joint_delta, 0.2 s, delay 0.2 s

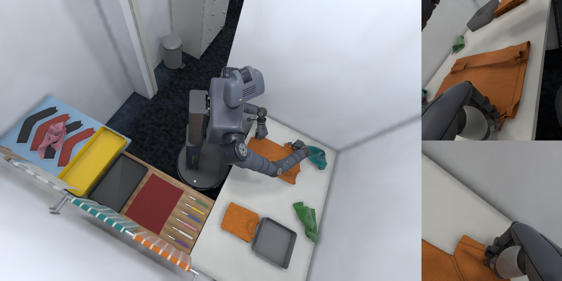R joints 54 9 -62 44 76 -46 -42, 651 -16 796, 2 3 -100, 50 86 3, 0, tips 14 40 124, 22 50 126, 3 48 126, -13 47 122, -28 49 109. L joints -3 14 -22 113 40 -78 -46, 368 57 796, 1 -3 -100, -30 95 -3, 0, tips 15 -36 124, 21 -50 125, 3 -48 125, -13 -47 122, -27 -49 109. Torso joints 749. Base. Camera -148 -509 2085, 11 37 -92, 99 -1 12

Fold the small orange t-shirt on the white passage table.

R509520475535507497531500t508545472i497473485m503486492r500501500l500501500 L512506495501514481493500t507454472i497526485m502513492r500500500l500499500 B500500500
